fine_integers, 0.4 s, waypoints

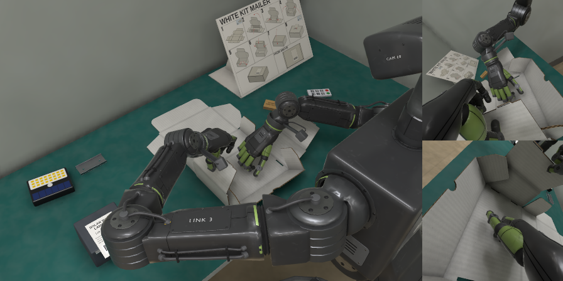R 411 -88 6, -3 -14 -99, 25 96 -15, 0, tips 64 96 80, 23 81 105, 5 83 110, -13 78 106, -31 68 91. L 424 69 133, 3 -21 -98, -17 96 -21, 22, tips 17 -21 106, 17 -72 108, 6 -44 74, -10 -40 66, -21 -39 60. Base. Camera -129 599 989, 53 -46 -71, -66 -75 0
41142,-8793,611,-3919,-31016,2303,0,6446,9568,7986,2344,8071,10486,471,8305,11011,-1300,7840,10560,-3148,6843,9116,42351,6942,13347,-2687,31019,-3385,2165,1686,-2139,10574,1655,-7238,10778,614,-4370,7427,-982,-4044,6599,-2143,-3931,6007,0,0,0

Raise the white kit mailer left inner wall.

40931,-8934,-438,-3895,-30790,2804,0,6442,9565,7994,2347,8067,10482,390,9828,11591,-1297,7828,10555,-3150,6832,9112,42408,7179,13341,-2684,31027,-3353,2146,1686,-2142,10672,1652,-7244,10777,614,-4357,7348,-983,-4044,6603,-2081,-3944,5949,2,1,-1
